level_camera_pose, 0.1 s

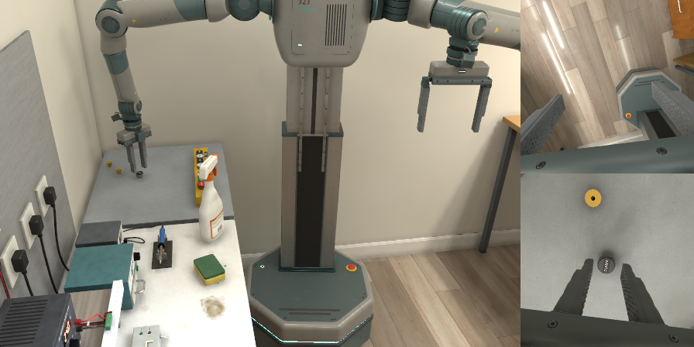R -488 902 1727, 0 100 0, 61 0 79, 41. L 478 505 1176, 0 100 0, -100 0 4, 128. Base. Camera 948, -1 48 88, 100 1 0
R378726682500600500561500579041 L619626544500600500400500504128 B500500500

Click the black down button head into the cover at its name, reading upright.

R378730682500600500561500579036
